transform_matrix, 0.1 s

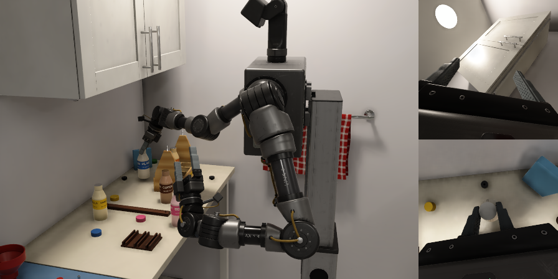R 718 -499 154, 50 3 -87, 6 -100 0, 32. L 304 238 379, 26 -59 76, 56 -55 -62, 110. Base. Camera -49 1524 824, 20 -94 -28, -98 -21 -1
right matrix: 0.866 0.057 0.497 0.718 0.050 -0.998 0.028 -0.499 0.497 0.001 -0.867 0.154; gripper: 0.032
left matrix: -0.783 0.563 0.264 0.304 -0.593 -0.550 -0.588 0.238 -0.186 -0.617 0.765 0.379; gripper: 0.110
base: 0.000 0.000 0.000

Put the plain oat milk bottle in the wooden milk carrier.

right matrix: 0.867 0.014 0.497 0.697 0.012 -1.000 0.006 -0.479 0.497 0.001 -0.868 0.196; gripper: 0.000
left matrix: -0.783 0.563 0.263 0.303 -0.593 -0.551 -0.587 0.239 -0.186 -0.616 0.766 0.380
